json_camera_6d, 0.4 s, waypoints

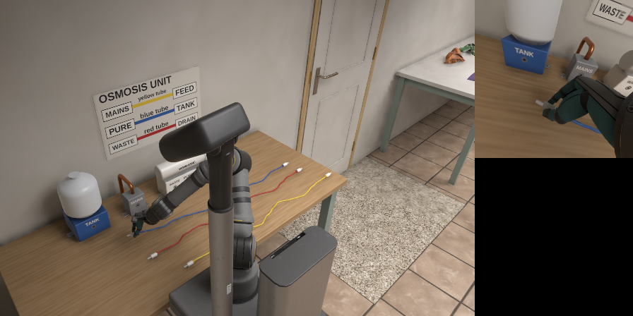R -387 281 1386, -41 86 30, -42 -47 78, 4, tips 13 27 104, 14 49 105, 6 38 53. Base. Camera 1074, 2 -83 -56
{"arm": {"position": [-0.387, 0.281, 1.386], "rotation": [-0.810, -0.193, -0.553, -0.419, -0.469, 0.777], "gripper": 0.004, "thumb": [0.013, 0.027, 0.104], "index": [0.014, 0.049, 0.105], "middle": [0.006, 0.038, 0.053]}, "base": [0.000, 0.000, 0.000]}

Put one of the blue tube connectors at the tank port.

{"arm": {"position": [-0.414, 0.284, 1.363], "rotation": [-0.885, -0.363, -0.293, -0.093, -0.478, 0.873], "gripper": 0.000, "thumb": [0.014, 0.040, 0.100], "index": [0.016, 0.038, 0.101], "middle": [0.006, 0.038, 0.053]}, "base": [0.000, 0.000, 0.000]}
